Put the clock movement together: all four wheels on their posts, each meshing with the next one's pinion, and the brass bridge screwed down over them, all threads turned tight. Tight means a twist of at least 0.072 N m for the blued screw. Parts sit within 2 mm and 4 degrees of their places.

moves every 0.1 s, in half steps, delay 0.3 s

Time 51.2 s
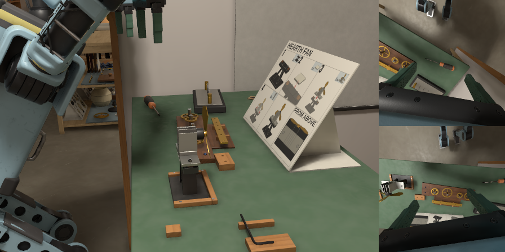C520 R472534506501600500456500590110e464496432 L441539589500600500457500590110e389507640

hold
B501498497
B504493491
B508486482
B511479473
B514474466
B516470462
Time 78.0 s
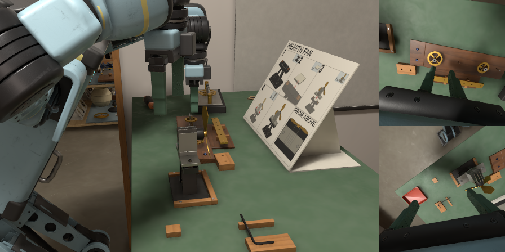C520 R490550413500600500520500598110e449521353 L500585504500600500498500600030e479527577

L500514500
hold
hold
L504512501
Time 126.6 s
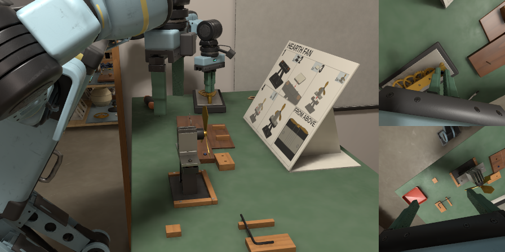C520 R490550413500600500520500598110e449521353 L515591590500600500428500431008e445535621

L502500501500586500500
L502500501500606500500
L502500501500608500500e500502500
L502500501501608498500
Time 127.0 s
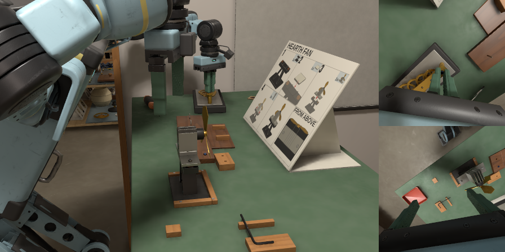C520 R490550413500600500520500598110e449521353 L515591590500600500409500458008e445536622

L502500501501608498500
L502500501500608500500e499504502
L502500501500608500500
L502500501500608500500e500502500
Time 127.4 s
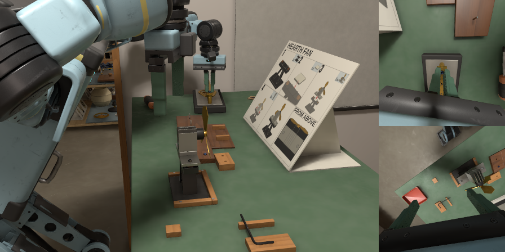C520 R490550413500600500520500598110e449521353 L515591590500600501408500539008e445537622

L502500501500608500500
L502500501500608500500e500500500
L502500501500608500500
L502500501501608498500
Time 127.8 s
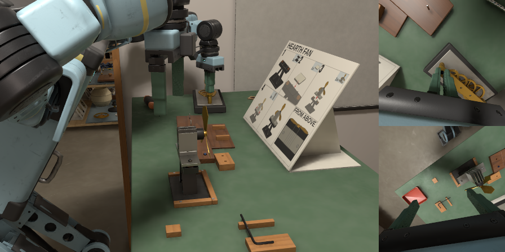C520 R490550413500600500520500598110e449521353 L515591590500600500466500594008e445538622

L502500501501608498500e500500500
L502500501500608500500
L502500501500608500500
L502500501501606498500
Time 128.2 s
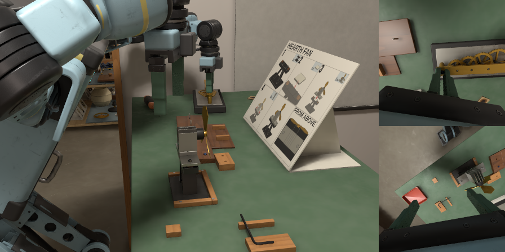C520 R490550413500600500520500598110e449521353 L515591590500600500536500593008e445539622

L502500501501606498500e500502500
L502500501501608498500
L502500501500608500500
L502500501500608500500e501498498
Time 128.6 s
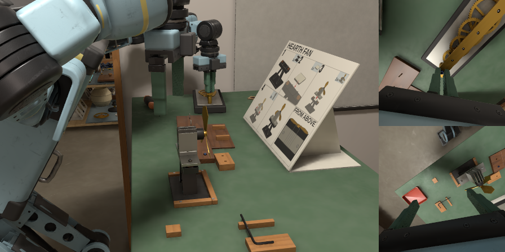C520 R490550413500600500520500598110e449521353 L515591590500600500596500528008e445540622

L502500501501608498500
L502500501501608498500
L502500501501608498500
L502500501500608500500e498498499
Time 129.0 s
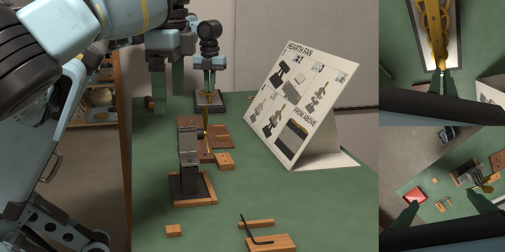C520 R490550413500600500520500598110e449521353 L515591590500600500585500448008e445540622

L502500501500608500500
L502500501501608498500
L502500501501602498500
L502500501500562500500e499498502
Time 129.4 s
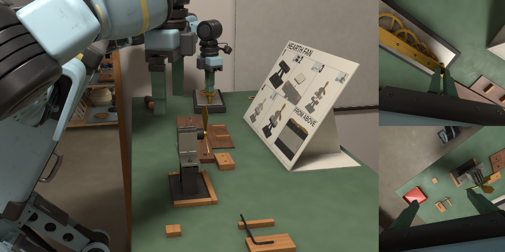C520 R490550413500600500520500598110e449521353 L515591590500600500520500402008e445541622

L502500501500522500500
hold
hold
L502500501500498500510
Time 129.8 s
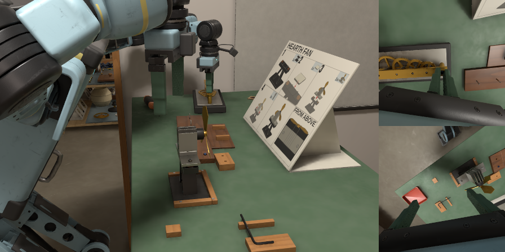C520 R490550413500600500520500598110e448520353 L515591590500600500471500404008e445541622

hold
hold
hold
L498500499500492500500
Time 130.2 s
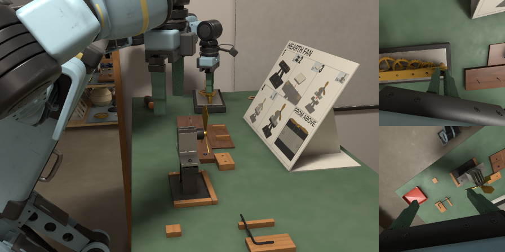C520 R490550413500600500520500598110e448521353 L515591590500600500471500404018e445541622

L498500499500454500500
L500500500500412500500
Re499500502 L500500500500394500500e500494500
L500500500500392500500
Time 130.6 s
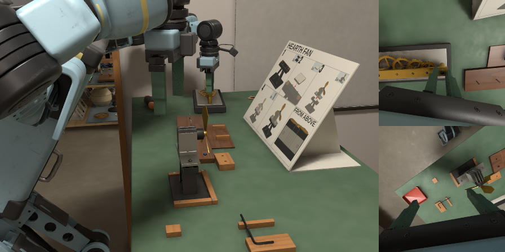C520 R490550413500600500520500598110e448521353 L515591590500600500486500401018e445541622

L500498500500392500500
L500498500500392500500e498492499
L500500500500392500500
L500500500500392500500
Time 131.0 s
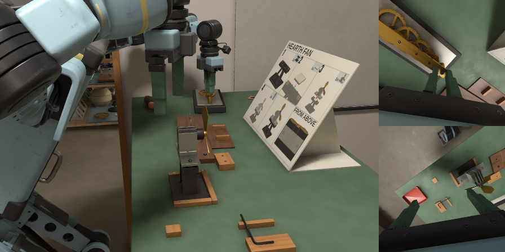C520 R490550413500600500520500598110e448521353 L515591590500600500563500422018e445541622

L500500500500392500500e501496498
L500500500500392500500
L500500500500392500500
L500502500500392500500e501496498
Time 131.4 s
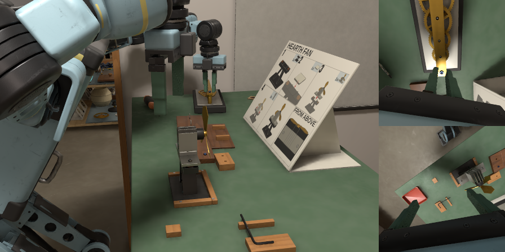C520 R490550413500600500520500598110e448521353 L515591590500600500600500493018e445540622

L500500500500392500500
L500498500500392500500e497492500
Re504506498 L500500500498392499500
L500500500498392499500
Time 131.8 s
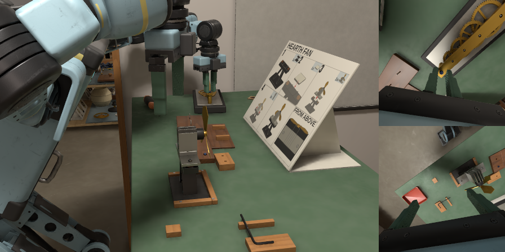C520 R490550413500600500520500598110e448521353 L515591590500600501580499561018e445539622

L500502500499392502500
L500500500499392502500e503492497
L500500500500392500500
L500500500500392500500
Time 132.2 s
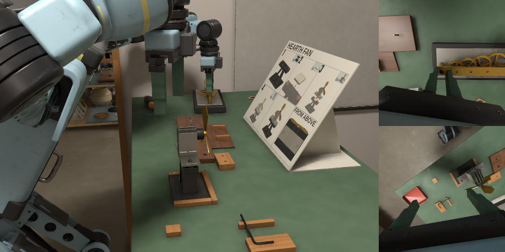C520 R490550413500600500520500598110e449521353 L515591590500600500499500600018e445538622

L500500500500392500500e497494500
L499500502500390500500
L500500500500392500500
L500500500500392500500e497494500
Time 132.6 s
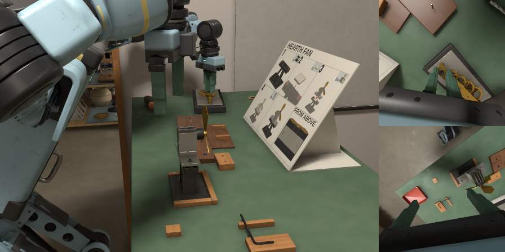C520 R490550413500600500520500598110e449521353 L515591590500600500426500567018e445537622

L500500500500392500500
L500498500498392499500
L500500500498392499500e497492500
L500500500500398500500
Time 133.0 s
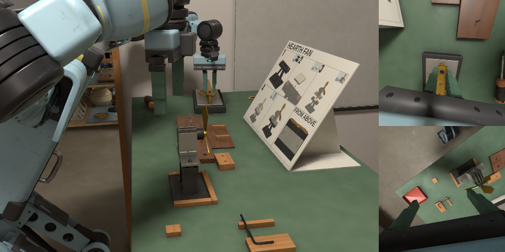C520 R490550413500600500520500598110e449521353 L515591590500600501400500491018e445536622

L500500500500438500500
L500500500500478500500
hold
hold
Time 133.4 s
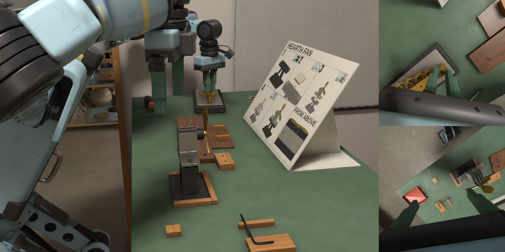C520 R490550413500600500520500598110e449521353 L515591590500600500428500430018e445535622

L500500500500502500482
hold
hold
hold
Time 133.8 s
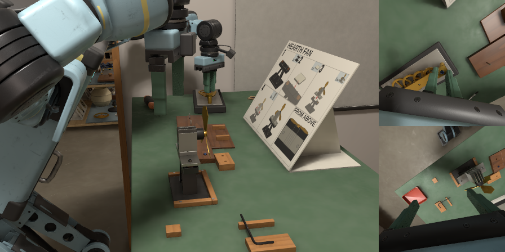C520 R490550413500600500520500598110e449521353 L515591590500600500429500429016e445535622

L502500501500506500500
L502500501500546500500
L502500501501588498500
L500500500501604498500e499504502
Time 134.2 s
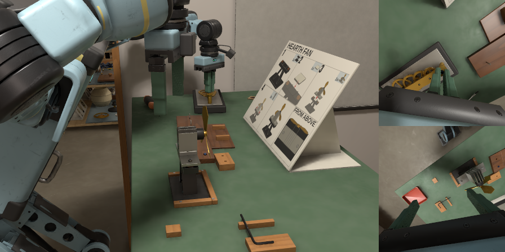C520 R490550413500600500520500598110e449521353 L515591590500600500428500431008e445535622

L500500500500608500500
L500500500500608500500e500500500
L500500500500608500500
L500500500500608500500
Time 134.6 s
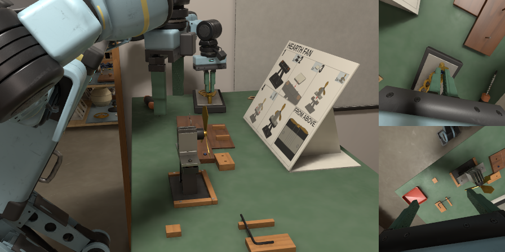C520 R490550413500600500520500598110e449521353 L515591590500600500401500487008e445536622

L500500500502608501500e500502500
L500500500502608501500
L500500500500608500500
L500500500500608500500e500500500
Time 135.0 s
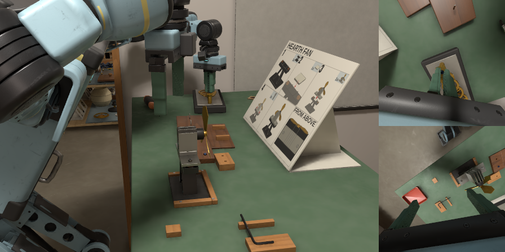C520 R490550413500600500520500598110e449521353 L515591590500600500430500571008e445537622

L500500500500608500500
L500500500500608500500
L499500502500608500500
L499500502500610500500e500502500
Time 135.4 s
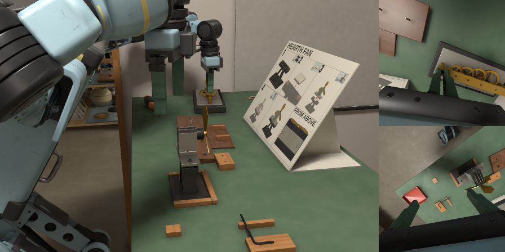C520 R490550413500600500520500598110e449521353 L515591590500600500505500600008e445538622

L499500502501610498500
L502500501501608498500
L502500501502608501500e501498498
L500500503502608501500
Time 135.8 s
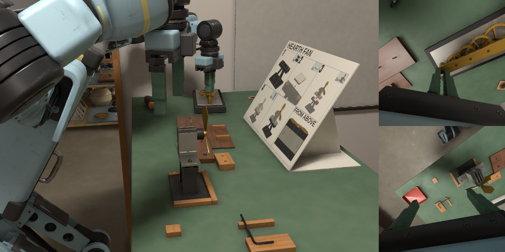C520 R490550413500600500520500598110e449522353 L515591590500600500577500564008e445539622

L500500503501608498500
L500500503501608498500e500502500
L502500501500608500500
L502500501500608500500
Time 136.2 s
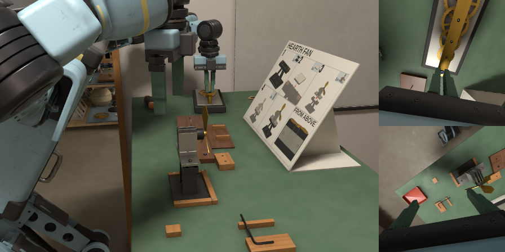C520 R490550413500600500520500598110e449521353 L515591590500600500599500487008e445540622

L502500501501608498500e500502500
L502500501501608498500
L502500501501608498500
L502500501500608500500e499502502
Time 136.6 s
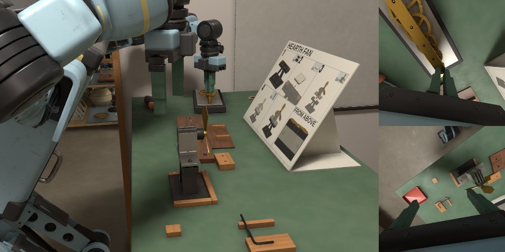C520 R490550413500600500520500598110e449521353 L515591590500600500557500418007e445541622

L502500501500600500500
L502500501500562500500
L502500501500522500500
hold
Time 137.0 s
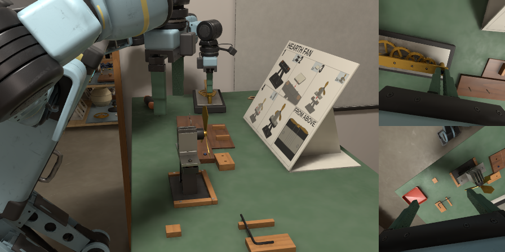C520 R490550413500600500520500598110e449521353 L515591590500600500490500401007e445541622

hold
L502500501501500498511
hold
hold
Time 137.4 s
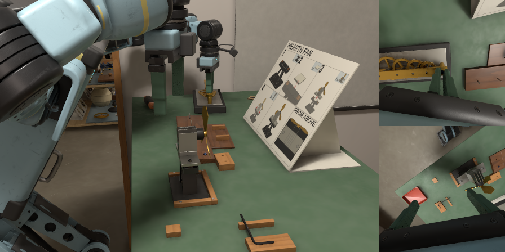C520 R490550413500600500520500598110e449521353 L515591590499600500471500404007e445542622

hold
L500500500500492500500
L500500500500454500500e500494500
L500500500498412499500
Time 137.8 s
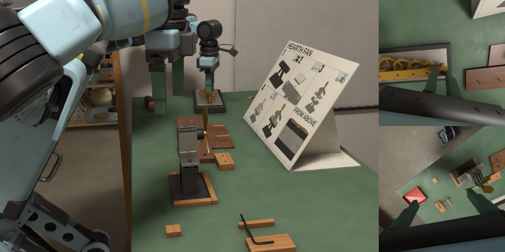C520 R490550413500600500520500598110e449521353 L515591590500600501471501404018e445542622

Re499500502 L501500498498394499500e500494500
L498502499499392502500
L498498499500392500500
L500498500500392500500e498492499
